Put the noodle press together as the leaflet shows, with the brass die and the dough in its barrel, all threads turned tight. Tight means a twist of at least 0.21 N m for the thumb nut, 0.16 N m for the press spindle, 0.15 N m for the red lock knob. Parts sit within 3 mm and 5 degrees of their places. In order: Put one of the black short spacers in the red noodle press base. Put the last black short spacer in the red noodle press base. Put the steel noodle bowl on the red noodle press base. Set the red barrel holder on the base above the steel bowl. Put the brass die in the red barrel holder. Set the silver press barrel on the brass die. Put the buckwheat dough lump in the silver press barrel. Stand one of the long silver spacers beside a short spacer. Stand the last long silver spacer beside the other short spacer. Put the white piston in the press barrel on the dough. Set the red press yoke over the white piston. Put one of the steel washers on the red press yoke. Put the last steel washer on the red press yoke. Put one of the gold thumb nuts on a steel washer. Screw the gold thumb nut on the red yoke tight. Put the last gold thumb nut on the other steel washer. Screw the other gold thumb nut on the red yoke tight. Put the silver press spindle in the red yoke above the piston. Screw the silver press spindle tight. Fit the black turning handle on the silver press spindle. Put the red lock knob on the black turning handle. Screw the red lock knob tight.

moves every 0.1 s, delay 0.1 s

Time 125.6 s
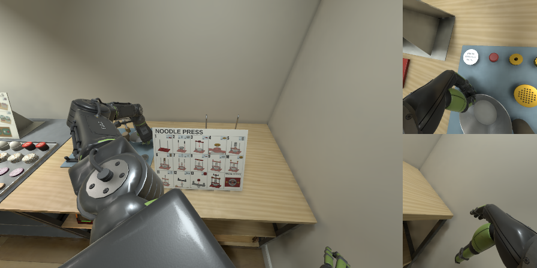C543 R589644253546582535564443551096t515488623i521606624m504606625r487607622l472604602e591605160 L411649395465587535439451561000t515461624i524449625m506448624r491460559l479460553e417557333 E551543

L503475499500499500500e491495493
L513466503500494500500r499499499l500499499
L525464508500489500500
L534468512500486500500
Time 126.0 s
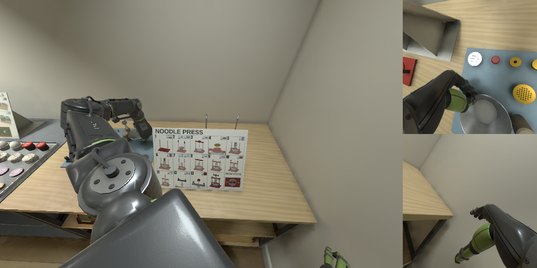C543 R589644253546582535564443551096t515488623i521606624m504606625r487607622l472604602e591605160 L415638396463587533435451558000t515461624i524450625m506448625r490459557l478459552e415556330 E551543

L539473514500483500500i497509497r500498499l500499499
L541475514500482500500
L540476513501482501500
L538476511501482501500
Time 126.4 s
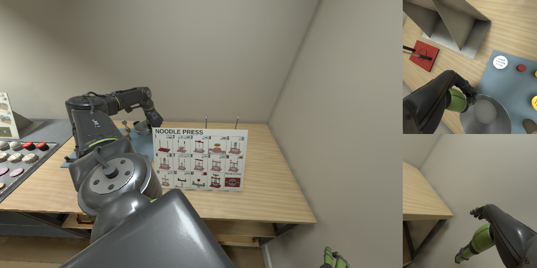C543 R588644253546582535564443551096t515488623i521606624m504606625r487607622l472604602e591605160 L431627402456587522422451540000t514461624i523450625m506448625r490457556l478458551e420555335 E551543

L537476509500482500500
L536477507500482500500
L536477506501482500500
L535477505501482500500
